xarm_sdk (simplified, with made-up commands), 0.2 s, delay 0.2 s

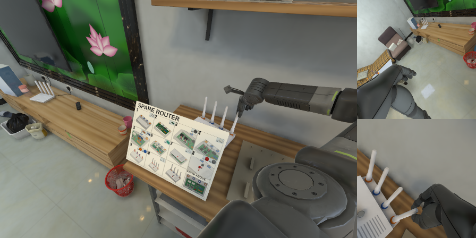R 309 -658 180, 1 -2 -100, 51 -86 2, 0, tips 10 36 124, 20 54 126, 6 45 69, -10 42 62, -21 41 56. L 296 417 426, 0 0 -100, -98 -17 0, 96, tips 15 12 123, 21 -106 124, 4 -106 125, -13 -107 122, -28 -104 102. Base. Head -39 40. Camera 66 -55 638, 58 -48 -66, -63 -77 1
right.set_servo_cartesian([309.5, -658.0, 180.1, 178.8, -0.1, 30.6])
right.set_gripper_position(0)
right.move_thumb(10.0, 35.7, 124.2)
right.move_index(20.1, 54.1, 125.6)
right.move_middle(6.4, 44.8, 69.4)
right.move_ring(-9.9, 41.6, 61.9)
right.move_little(-21.3, 40.8, 55.6)
left.set_servo_cartesian([295.5, 417.0, 425.6, -179.9, -0.1, -80.0])
left.set_gripper_position(850)
left.move_thumb(15.1, 12.0, 123.1)
left.move_index(21.1, -105.7, 124.2)
left.move_middle(4.0, -106.2, 125.3)
left.move_ring(-12.5, -106.9, 121.5)
left.move_little(-28.1, -104.4, 102.2)
base.move(0.0, 0.0, 0.0)
head.move(-39.3, 40.1)

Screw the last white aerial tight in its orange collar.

right.set_servo_cartesian([309.1, -657.8, 179.8, 178.8, -0.1, 30.5])
right.set_gripper_position(4)
right.move_thumb(18.1, 40.4, 122.2)
right.move_index(16.9, 49.5, 123.4)
right.move_middle(6.4, 44.7, 68.5)
right.move_little(-21.3, 40.9, 55.2)
left.set_servo_cartesian([295.1, 417.1, 425.7, -179.9, -0.1, -80.0])
base.move(-0.1, -0.1, 0.0)
